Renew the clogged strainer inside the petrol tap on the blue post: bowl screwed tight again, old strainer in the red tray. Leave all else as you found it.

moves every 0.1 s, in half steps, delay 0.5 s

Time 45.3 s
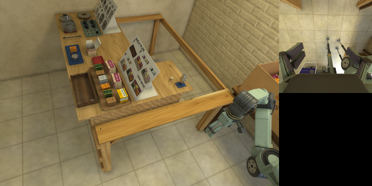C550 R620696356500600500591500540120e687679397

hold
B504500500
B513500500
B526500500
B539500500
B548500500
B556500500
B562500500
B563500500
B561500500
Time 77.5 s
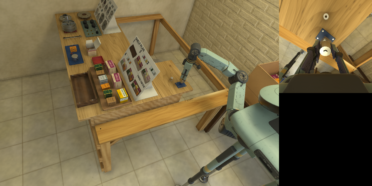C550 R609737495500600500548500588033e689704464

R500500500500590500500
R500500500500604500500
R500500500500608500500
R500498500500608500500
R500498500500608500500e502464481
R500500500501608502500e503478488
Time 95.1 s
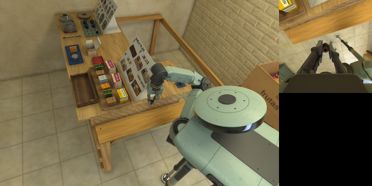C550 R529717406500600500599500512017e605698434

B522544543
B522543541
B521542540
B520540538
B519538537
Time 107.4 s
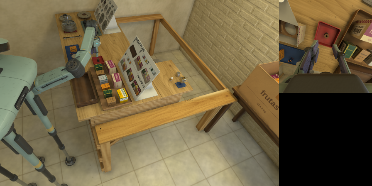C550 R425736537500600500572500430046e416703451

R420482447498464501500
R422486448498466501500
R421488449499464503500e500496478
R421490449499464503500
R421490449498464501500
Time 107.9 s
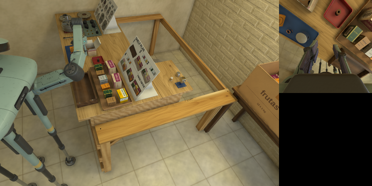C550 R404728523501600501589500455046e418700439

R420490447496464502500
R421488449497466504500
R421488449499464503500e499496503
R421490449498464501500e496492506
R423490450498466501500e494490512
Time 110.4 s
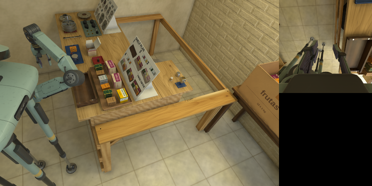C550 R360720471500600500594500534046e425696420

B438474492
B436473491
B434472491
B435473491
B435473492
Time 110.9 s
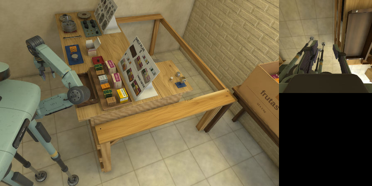C550 R376720441500600500595500532046e439696388

B435473492
R500500500 B437473492
B440475491
B443477492
B446478493
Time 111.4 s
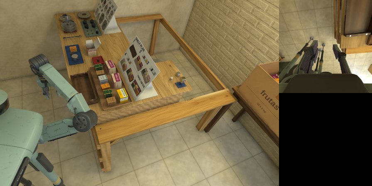C550 R394720404500600500596500528046e455696350

B451479494
B456481494
B460483494
B467486495
B473489497
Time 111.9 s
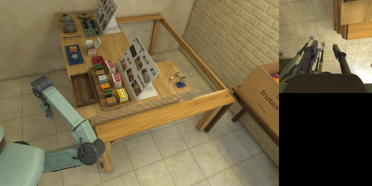C550 R409719370500600500597500526046e469696313

B479491498
B486494498
B493497499
hold
B502498500
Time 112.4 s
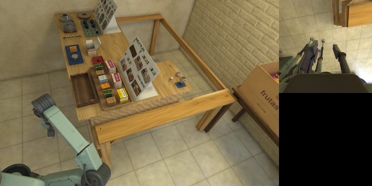C550 R418720349500600500597500524046e477696291

B504495499
B506491498
B508488498
B510486498
B512484498
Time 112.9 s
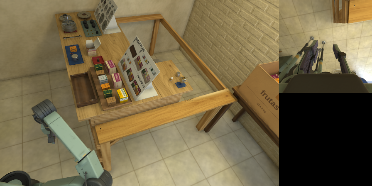C550 R420720345500600500597500523046e479696287

B514482498
B516479497
B518476497
B520474497
B521472496
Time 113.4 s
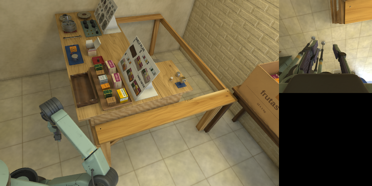C550 R428720349500600500597500523046e486696290

B523469496
B525467496
B526466495
B527465495
B528462495
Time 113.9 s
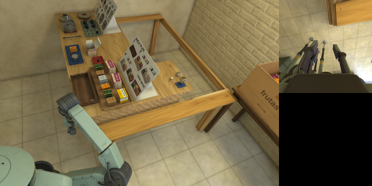C550 R443720357500600500598500522046e501696298

B530460495
B531459495
B531459495
B532458494
B534456494
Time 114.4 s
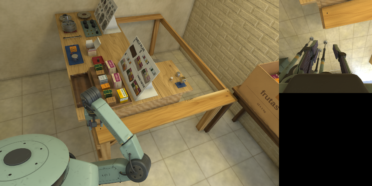C550 R466720368500600500598500520046e523696308

B533456494
B533456494
B535454494
B535454494
B534455494
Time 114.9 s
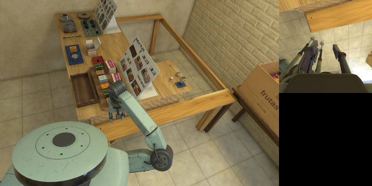C550 R495720382500600500598500518046e550696320

B534455494
B534455494
B534455494
B533456494
B533456494
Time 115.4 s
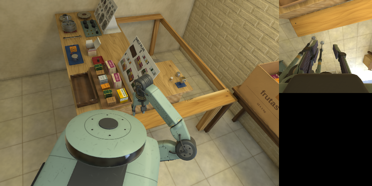C550 R525720395500600500599500515046e579696333

B533457494
B531459494
B530460495
B529461495
B529462495
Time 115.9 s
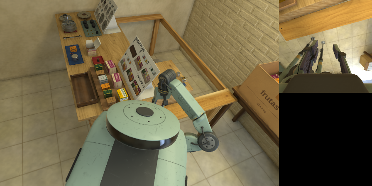C550 R555720407500600500599500513046e607696344

B527465495
B525467496
B524469496
B522471496
B520473496
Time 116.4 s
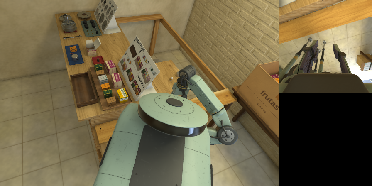C550 R582720418500600500599500511046e633696353

B519474497
B518477497
B515480497
B513483498
B511486498
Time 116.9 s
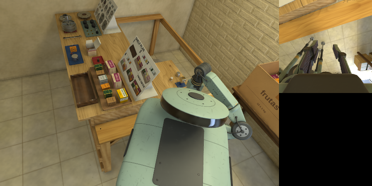C550 R603720426500600500600500510046e653696360

B509488498
B507491499
B505493500
B503496500
hold
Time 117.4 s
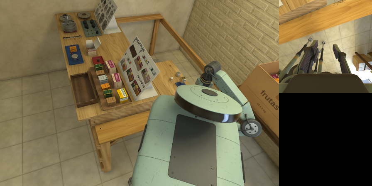C550 R616720431500600500600500509046e666696365

hold
R489504528
R478508557
R469512579e488470572
R464512588e482468579
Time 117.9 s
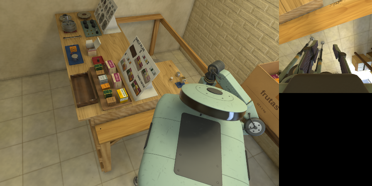C550 R620720432500600500600500508046e669696366

R461512596502498499500e479472587
R461514596e484496601
R460514598e484514612
R460514598e476510602
R462514593e466498587
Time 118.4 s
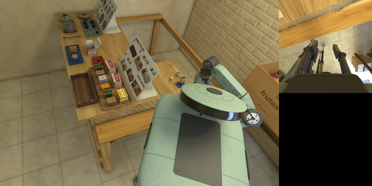C550 R613722448500600499600500508046e667690381

R462514593503498501500e459496581
R460514598
R461516596
R465524590502500499500
R471538578
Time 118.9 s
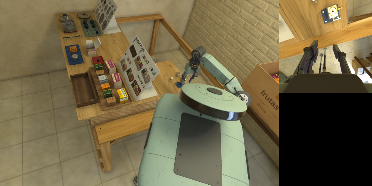C550 R603726473500600499600500509046e659690408

R477554564
R485564552
R490556536
R496540520
R499520507
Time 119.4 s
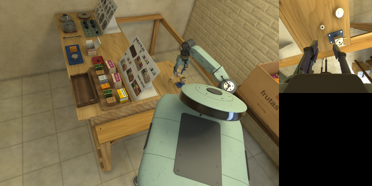C550 R593732498500600499599500510046e647692429

hold
hold
hold
hold
R498520501500498500488
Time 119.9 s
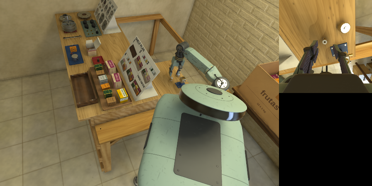C550 R590744506500600500599500510046e645698436

R497540499
R497550499
R497548499e507514501
R497540499
R499528498
R500514500
hold
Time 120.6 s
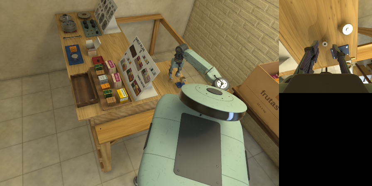C550 R590750506500600500599500511036e646701436

hold
R500500500501500502480
hold
hold
hold
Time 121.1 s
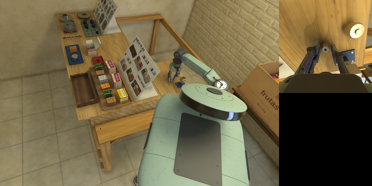C550 R589757506500600500599500511034e647703436

hold
hold
hold
R500498500500500500496
hold
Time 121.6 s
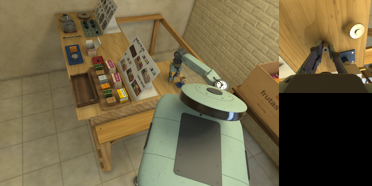C550 R589757506499600500599501511018e647703436

R500500500
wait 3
R500474500
R500446500
R500422500
R500412500
R506408495
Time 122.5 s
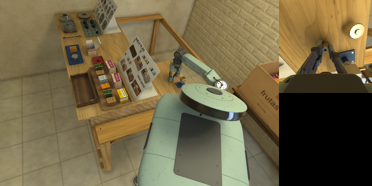C550 R589757506499600500599501511017e647703436

R515414490
R533432480499502498500
R552450469499504498500
R563472461499504498500
R568486461500504500500e538492449
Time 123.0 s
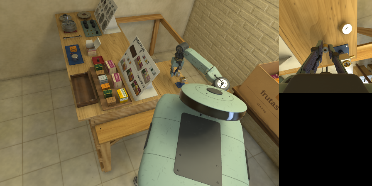C550 R590739506499600500599501511017e644695435

R553494468498504501500e529494458
R533498480
R514500491
hold
R500500500
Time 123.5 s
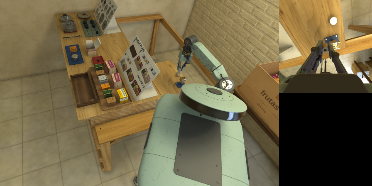C550 R602725498500600501600500509017e650690424

hold
hold
hold
hold
R501522502
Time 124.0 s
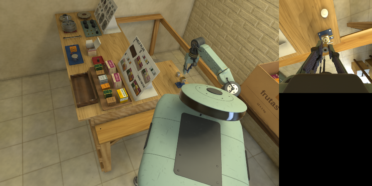C550 R608724494500600500600500507017e653690420

R503542501
R503546501
R500536500
R500530500
R500524500
R500520500
R502516499
hold
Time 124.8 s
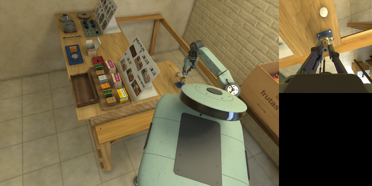C550 R609732495500600500600500507017e655694420

R500502500
hold
hold
R500500500500500500513
hold
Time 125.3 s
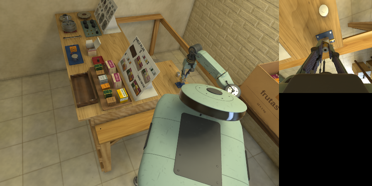C550 R609738495500600500600500507017e656696420

hold
hold
hold
hold
R500486500500502500509
R500458500500504500500
